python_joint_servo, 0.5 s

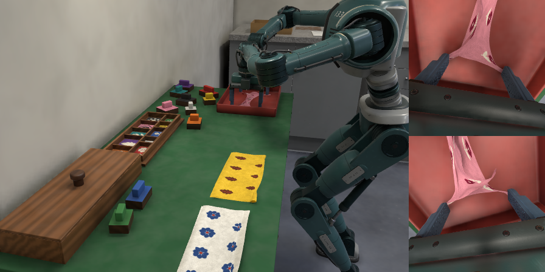R joints 87 36 -102 108 -96 76 -10, 410 -110 19, 0 3 -100, 99 -12 0, 105. L joints 73 34 -84 107 76 -89 -18, 412 100 19, 0 -2 -100, -100 1 0, 95. Torso joints 312. Base. Camera 218 1477 490, 23 -89 -40, -97 -25 0
right.servo_j([1.524, 0.620, -1.782, 1.892, -1.670, 1.325, -0.170])
right.gripper.move(0.105)
left.servo_j([1.266, 0.590, -1.470, 1.869, 1.318, -1.555, -0.315])
left.gripper.move(0.095)
torso.move(0.312)
base.move(0.000, 0.000, 0.000)

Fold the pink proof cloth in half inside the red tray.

right.servo_j([1.497, 0.615, -1.815, 1.877, -1.710, 1.312, -0.178])
right.gripper.move(0.106)
left.servo_j([1.241, 0.590, -1.497, 1.844, 1.293, -1.539, -0.334])
left.gripper.move(0.094)
torso.move(0.309)
